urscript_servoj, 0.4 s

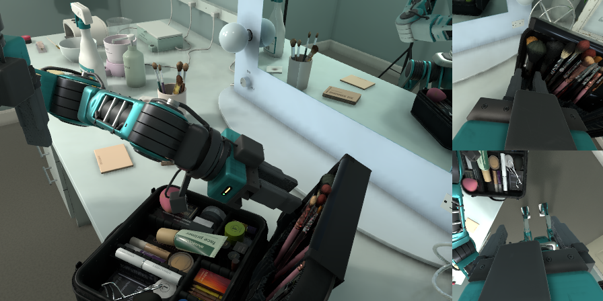R joints 115 5 -88 80 -66 98 -103, 407 45 295, 0 0 -100, 0 -100 0, 94. L joints 66 22 -56 75 12 -74 51, 711 193 183, 81 24 -53, 21 -97 -11, 27. Torso joints 118. Camera 691 -222 537, -14 81 -57, 98 20 3
servoj([2.0077, 0.0933, -1.5365, 1.4042, -1.1503, 1.7105, -1.7932]) # right
rq_move(0) # right
servoj([1.1549, 0.3778, -0.9688, 1.3082, 0.2137, -1.2907, 0.8839]) # left
rq_move(183) # left
set_torso([0.118])

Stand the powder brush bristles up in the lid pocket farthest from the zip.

servoj([2.0060, 0.0940, -1.5377, 1.4052, -1.1516, 1.7090, -1.7933]) # right
servoj([1.1573, 0.4580, -0.9318, 1.5783, 0.2508, -1.5057, 0.8936]) # left
rq_move(74) # left
